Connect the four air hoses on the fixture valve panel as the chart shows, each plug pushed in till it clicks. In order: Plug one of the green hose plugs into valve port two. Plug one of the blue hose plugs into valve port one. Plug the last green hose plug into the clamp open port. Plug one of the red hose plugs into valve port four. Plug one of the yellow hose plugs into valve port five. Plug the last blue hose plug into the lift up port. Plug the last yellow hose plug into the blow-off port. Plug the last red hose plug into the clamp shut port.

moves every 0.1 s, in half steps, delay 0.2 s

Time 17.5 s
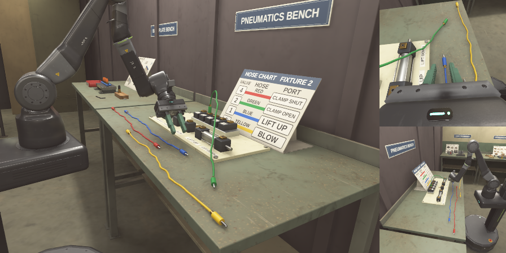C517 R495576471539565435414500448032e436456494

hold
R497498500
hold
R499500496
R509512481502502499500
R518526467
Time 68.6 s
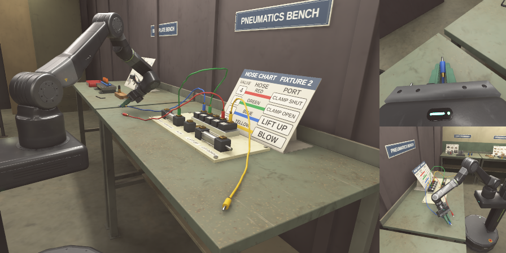C517 R406581610426567510514499599013e411477543

R563434416498470470500
R566438414501468470500
R570440411504468470500
R570442411504468470500
R572444412505468469500
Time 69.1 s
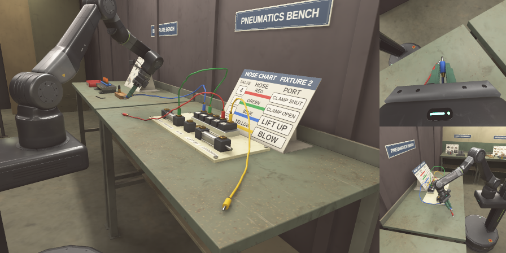C517 R420565591443582495490499600013e409464531

R572446412508468470500
R574448414509470471500
R575452412509470471500
R576454414512470472500
R578454413515468472500
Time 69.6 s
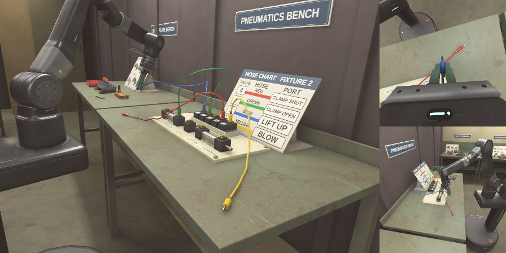C517 R441550566472595489460499592013e404447509

R578458413516468474500
R578460413516470474500
R579462414517470476500
R579464417520470476500
R580470416521470478500
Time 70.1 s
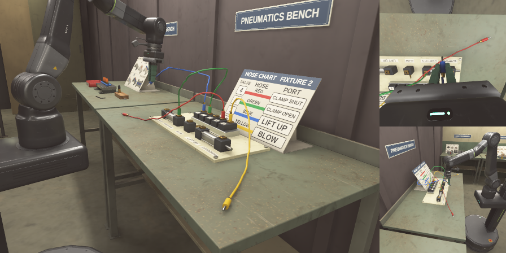C517 R460540545495600497438499579013e400439493

R580472416522470479500
R580478416523470481500
R581482418523470481500
R583490419524470483500
R581500421524470485500
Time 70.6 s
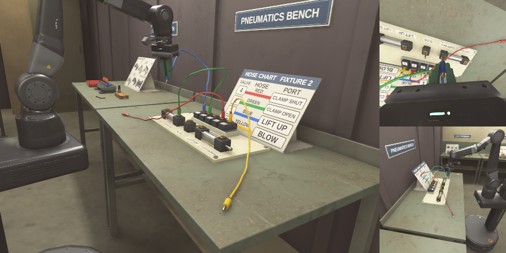C517 R481532523511598518419499558013e398435477

R580514423525470487500
R580526429526470489500
R575546440526470489500
R567566453527470490500
R551586471529472492500
